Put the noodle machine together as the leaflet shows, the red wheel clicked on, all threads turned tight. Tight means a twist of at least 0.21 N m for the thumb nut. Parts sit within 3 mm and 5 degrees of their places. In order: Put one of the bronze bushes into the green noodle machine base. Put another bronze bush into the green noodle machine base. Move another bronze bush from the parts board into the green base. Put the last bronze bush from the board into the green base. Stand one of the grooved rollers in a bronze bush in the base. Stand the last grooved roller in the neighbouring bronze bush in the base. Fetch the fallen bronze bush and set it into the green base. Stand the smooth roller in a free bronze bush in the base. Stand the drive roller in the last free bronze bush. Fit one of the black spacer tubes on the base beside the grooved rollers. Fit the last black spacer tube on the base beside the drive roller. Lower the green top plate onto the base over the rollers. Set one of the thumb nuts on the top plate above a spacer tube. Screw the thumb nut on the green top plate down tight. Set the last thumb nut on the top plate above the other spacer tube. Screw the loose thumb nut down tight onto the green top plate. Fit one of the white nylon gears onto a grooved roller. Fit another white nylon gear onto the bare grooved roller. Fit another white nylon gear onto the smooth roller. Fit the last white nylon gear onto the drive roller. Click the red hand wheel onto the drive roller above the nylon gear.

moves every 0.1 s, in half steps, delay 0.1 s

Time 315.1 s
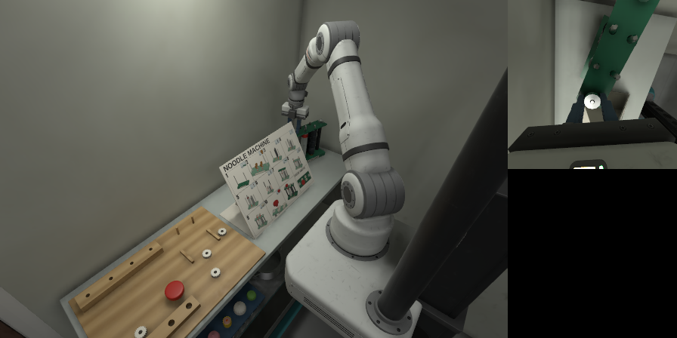C537 R541655514499600500577501436028e553543438

R498500499500600500510
R498500499500564500508
R498500499500526500500
hold
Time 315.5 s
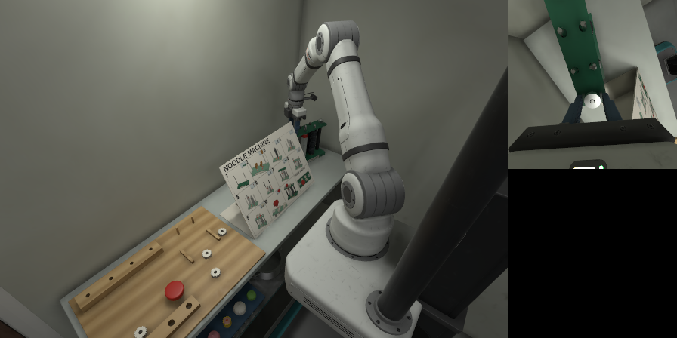C537 R541655514499600500538501407036e553543438

R502498501500492500500
R502498501500456500500
R500500500500416500500
R501500498500396500500
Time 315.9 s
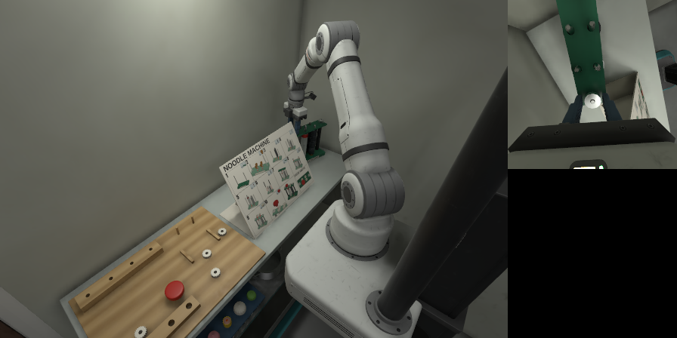C537 R541655514499600500571501430036e553543438

R501500498500392500500
R500500500500392500500
R500500500500392500500
R500500500500392500500
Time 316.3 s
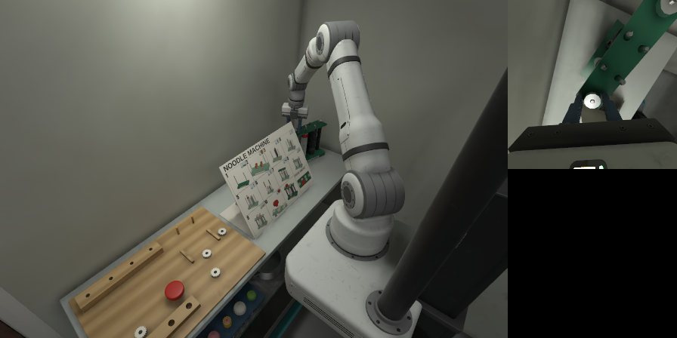C537 R541655514499600500600501491036e553543438

R500498500500400500463
R500498500500436500500
R500500500500474500500
hold
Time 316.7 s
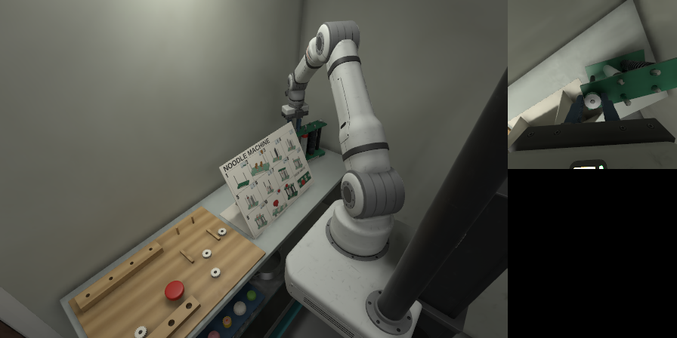C537 R541655514499600500592501538028e554543438

hold
hold
R500500500500508500500
R498500499500544500500
R498500499500584500500
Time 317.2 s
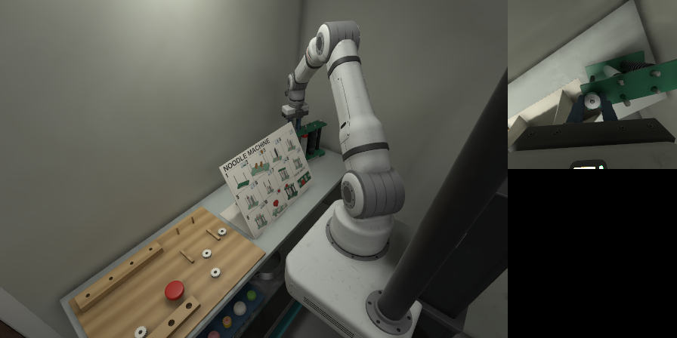C537 R541655514499600500594501533028e554543438

R498500499500604500500
R498500499500608500500
R498500499500608500500
R498500499500608500500
